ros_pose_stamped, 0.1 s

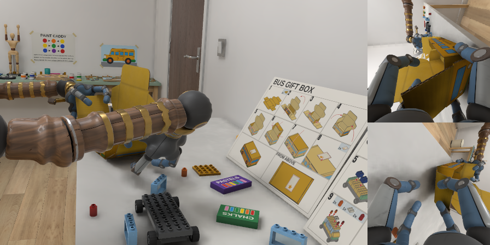R 610 -284 56, -1 81 -59, 68 44 59, 68, tips 0 -44 179, 44 0 179, 0 44 179, -44 0 179. L 600 67 106, 11 -98 -14, -67 3 -74, 122, tips 0 97 179, 44 0 177, 0 -45 177, -110 -6 177. Base. Camera 190 -1131 371, 53 82 -23, 84 -53 6
right_pose: {position: {x: 0.6105, y: -0.2839, z: 0.0560}, orientation: {x: -0.324, y: -0.830, z: -0.420, w: 0.171}}
right_gripper: {position: 0.0681}
right_thumb: {thumb_x: 0.0000, thumb_y: -0.0441, thumb_z: 0.1791}
right_index: {index_x: 0.0437, index_y: 0.0000, index_z: 0.1792}
right_middle: {middle_x: 0.0002, middle_y: 0.0437, middle_z: 0.1793}
right_ring: {ring_x: -0.0439, ring_y: -0.0002, ring_z: 0.1791}
left_pose: {position: {x: 0.6004, y: 0.0670, z: 0.1058}, orientation: {x: 0.308, y: -0.688, z: 0.626, w: 0.200}}
left_gripper: {position: 0.1218}
left_thumb: {thumb_x: 0.0000, thumb_y: 0.0969, thumb_z: 0.1786}
left_index: {index_x: 0.0444, index_y: -0.0002, index_z: 0.1773}
left_middle: {middle_x: -0.0001, middle_y: -0.0445, middle_z: 0.1773}
left_ring: {ring_x: -0.1102, ring_y: -0.0062, ring_z: 0.1766}
base: {forward: 0.0000, left: 0.0000, turn_left: 0.000}

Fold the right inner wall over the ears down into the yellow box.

right_pose: {position: {x: 0.6108, y: -0.2675, z: 0.0648}, orientation: {x: -0.311, y: -0.805, z: -0.467, w: 0.191}}
right_gripper: {position: 0.0894}
right_thumb: {thumb_x: 0.0000, thumb_y: -0.0551, thumb_z: 0.1788}
right_index: {index_x: 0.0549, index_y: 0.0000, index_z: 0.1792}
right_middle: {middle_x: 0.0002, middle_y: 0.0549, middle_z: 0.1793}
right_ring: {ring_x: -0.0551, ring_y: -0.0002, ring_z: 0.1791}
left_pose: {position: {x: 0.6012, y: 0.0667, z: 0.1051}, orientation: {x: 0.307, y: -0.688, z: 0.627, w: 0.199}}
left_gripper: {position: 0.1227}
left_thumb: {thumb_x: 0.0000, thumb_y: 0.0930, thumb_z: 0.1793}
left_index: {index_x: 0.0477, index_y: -0.0002, index_z: 0.1779}
left_middle: {middle_x: -0.0001, middle_y: -0.0483, middle_z: 0.1780}
left_ring: {ring_x: -0.1014, ring_y: 0.0012, ring_z: 0.1796}
base: {forward: 0.0000, left: 0.0001, turn_left: 0.000}
